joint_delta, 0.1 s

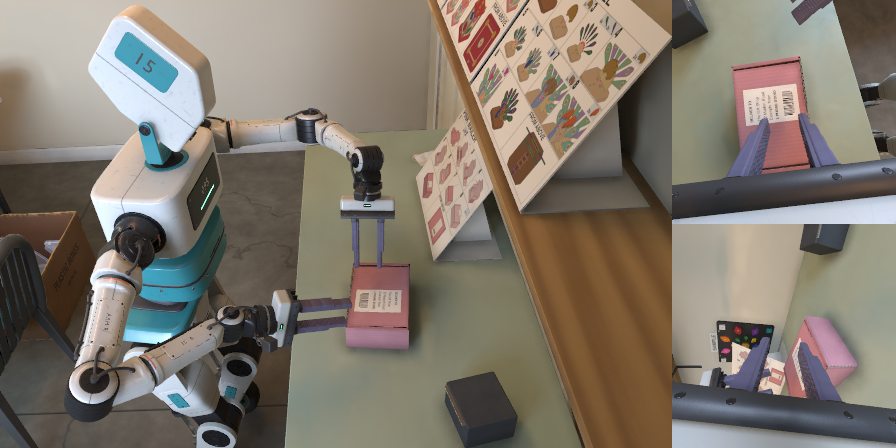R joints 42 80 -68 137 -14 -29 -3, 496 -191 162, 86 45 -26, -23 -12 -97, 44. L joints 88 19 -78 76 -83 81 -30, 534 -11 155, 2 -38 -93, -100 -5 -1, 44. Torso joints 371. Base. Camera 671 -1124 1171, -15 77 -62, 99 14 -6

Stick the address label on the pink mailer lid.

R500499500500501498499500 L525557523547530541501500 B500500500
